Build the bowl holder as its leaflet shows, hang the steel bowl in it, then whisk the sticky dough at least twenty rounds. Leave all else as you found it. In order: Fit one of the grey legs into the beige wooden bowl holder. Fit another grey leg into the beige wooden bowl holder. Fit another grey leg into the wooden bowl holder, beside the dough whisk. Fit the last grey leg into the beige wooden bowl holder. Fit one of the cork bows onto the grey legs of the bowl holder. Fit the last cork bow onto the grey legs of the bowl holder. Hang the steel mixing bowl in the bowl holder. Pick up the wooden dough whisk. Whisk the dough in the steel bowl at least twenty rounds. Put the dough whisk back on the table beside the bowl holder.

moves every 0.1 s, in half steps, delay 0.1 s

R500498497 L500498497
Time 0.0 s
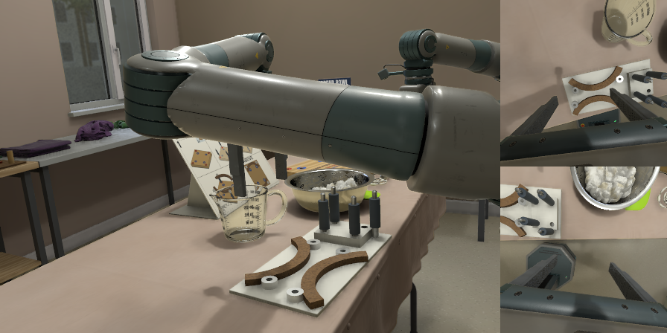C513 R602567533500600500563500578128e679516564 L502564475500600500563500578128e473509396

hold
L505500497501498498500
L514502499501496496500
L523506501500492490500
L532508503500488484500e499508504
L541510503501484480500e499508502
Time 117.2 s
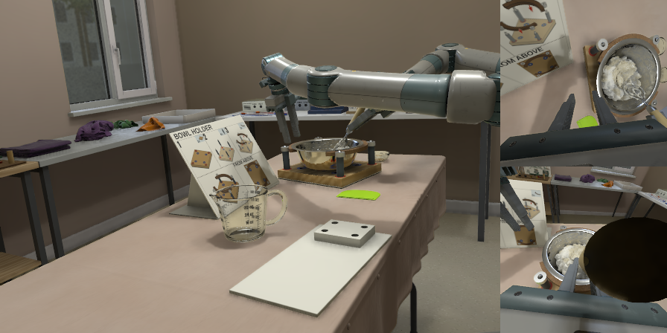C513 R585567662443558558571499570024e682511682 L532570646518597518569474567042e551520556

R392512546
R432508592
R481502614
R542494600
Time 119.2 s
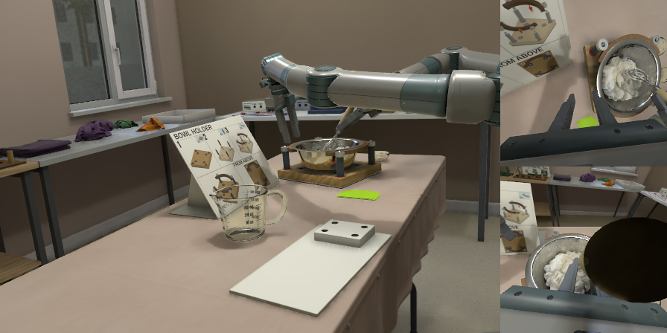C513 R586568677441557556570501572024e694514687 L532570647518597518569474567042e551520556

R522492386e434476474
R459498402
R413506436
R390512492
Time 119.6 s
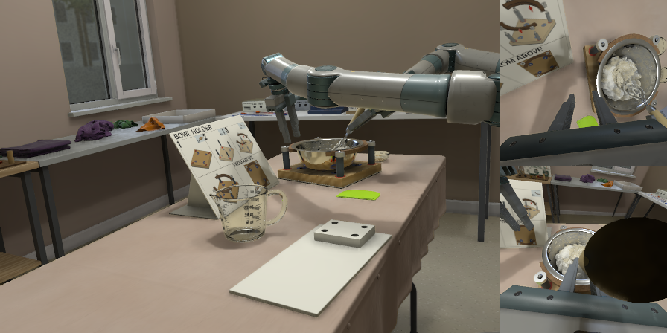C513 R585567662443558558571499570024e682511682 L532570646518597518569474567042e551520556

R392512546
R430508590
R480504613
R542494600
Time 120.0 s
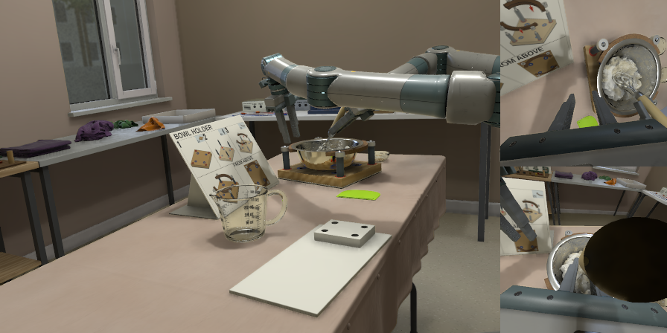C513 R571569672443559557570500571024e679514681 L532570646518597518569474567042e551520556

R590492564
R612490502
R610490448
R570490402
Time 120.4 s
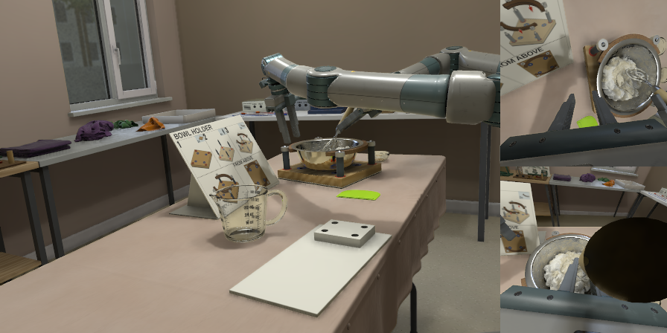C513 R586568677441557556570501572024e695514687 L532570647518597518569474567042e551520556

R520492384e432480475
R458498400e395484460
R411504435
R390512492
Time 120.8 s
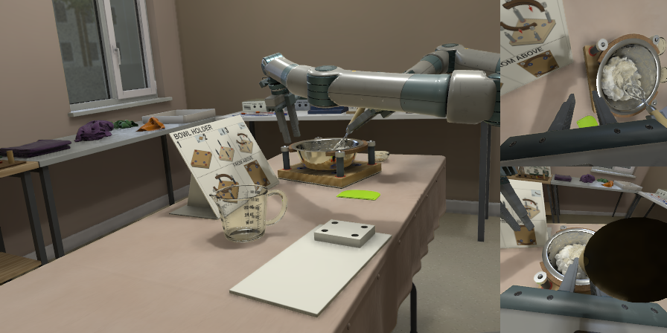C513 R585567662443558558571499570024e682511682 L532570646518597518569474567042e551520556

R394512547
R432510592
R475506612
R501500589
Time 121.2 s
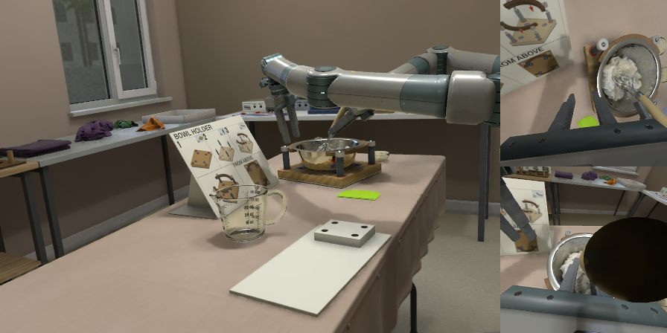C513 R571569672443559557570500571024e679514681 L532570646518597518569474567042e551520556

R508498553
hold
hold
hold
